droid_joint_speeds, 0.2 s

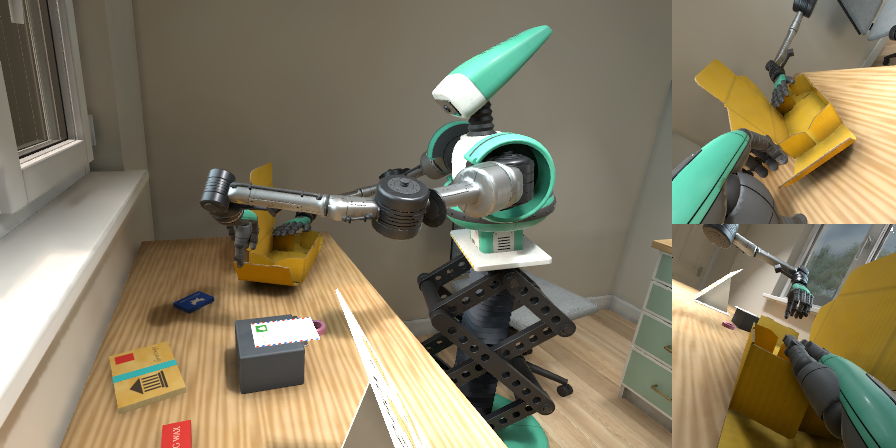R joints 55 44 -58 73 140 -57 -81, 542 -102 12, -4 63 -78, 30 75 59, 30, tips 56 104 74, 26 144 97, 4 154 102, -18 145 97, -40 122 86. L joints 91 37 -69 41 121 -91 -91, 624 254 141, 6 -18 -98, 9 98 -17, 59, tips 15 -13 124, 21 -87 126, 4 -87 125, -12 -85 121, -28 -87 110. Torso joints 197. Base. Camera 407 1104 495, 2 -95 -31, -100 -3 5

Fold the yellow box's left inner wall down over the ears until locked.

[0.00, 0.00, 0.00, 0.00, 0.00, 0.00, 0.00, 0.67, 0.000, 0.001, 0.000, 0.000, 0.000, 0.000, 0.000, 0.000, 0.000, 0.000, 0.000, 0.000, 0.000, -0.003, 0.005, -0.12, 0.00, 0.07, -0.24, -0.02, 0.04, -0.39, 0.40, 0.000, 0.016, 0.000, 0.000, -0.006, 0.001, 0.000, 0.006, 0.000, 0.000, 0.000, 0.000, 0.000, 0.005, 0.000, 0.000, 0.000, 0.000, 0.00]
